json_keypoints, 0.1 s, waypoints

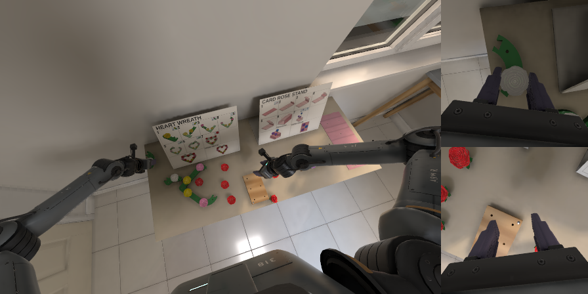R 332 -266 108, 24 17 -95, 56 -83 0, 57. L 549 302 69, 36 -12 -93, -31 -95 0, 44. Base. Camera 214 -16 892, 35 -10 -93, -28 -96 0
{"right": {"points": [302.4, -286.5, 222.6, 310.3, -234.6, 108.1, 353.2, -298.0, 107.9]}, "left": {"points": [506.3, 316.4, 179.9, 539.3, 271.9, 68.8, 559.4, 332.6, 68.8]}, "base": [0.0, 0.0, 0.000]}

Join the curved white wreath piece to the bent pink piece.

{"right": {"points": [301.4, -285.6, 222.4, 308.9, -233.8, 107.8, 352.2, -297.0, 107.7]}, "left": {"points": [442.3, 310.3, 199.9, 476.6, 270.1, 88.8, 493.7, 321.8, 88.7]}, "base": [0.0, 0.4, 0.000]}
